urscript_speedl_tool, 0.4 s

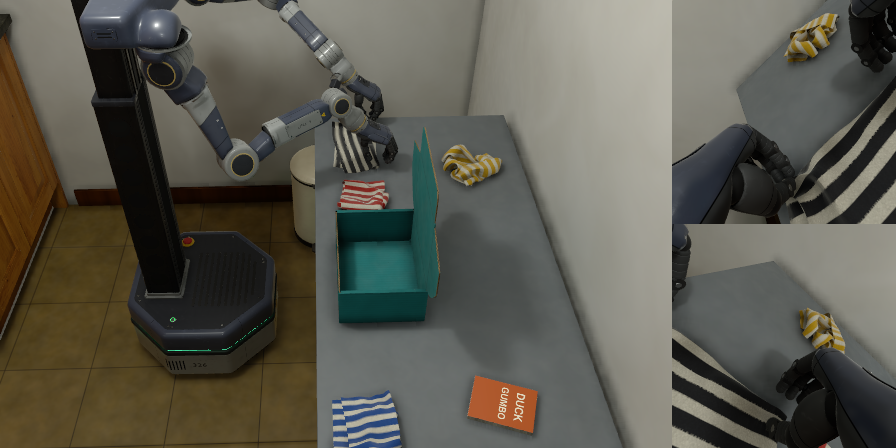R 114 1211 1553, 4 100 1, 99 -4 16, 30, tips 15 25 125, 21 69 126, 4 69 125, -13 69 122, -28 71 110. L 93 1215 1746, 4 100 -1, -99 4 12, 0, tips 16 -43 122, 20 -57 125, 4 -57 124, -12 -53 121, -28 -55 109. Base. Camera 2044, 0 69 72, 100 0 0

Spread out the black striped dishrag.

speedl(in_tool([-0.009, -0.006, -0.043, 0.02, 0.00, -0.02]), a=5) # right
rq_move(147) # right
set_thumb([0.000, -0.016, 0.000]) # right
set_index([0.000, 0.016, 0.000]) # right
set_middle([0.000, 0.017, 0.000]) # right
set_ring([0.000, 0.019, 0.000]) # right
set_little([0.000, 0.017, 0.000]) # right
speedl(in_tool([0.000, 0.000, 0.000, 0.00, 0.00, 0.00]), a=5) # left
rq_move(255) # left
set_thumb([0.000, 0.000, 0.000]) # left
set_index([0.000, 0.000, 0.000]) # left
set_middle([0.000, 0.000, 0.000]) # left
set_ring([0.000, 0.000, 0.000]) # left
set_little([0.000, 0.000, 0.000]) # left
set_base([0.000, 0.000, 0.000])
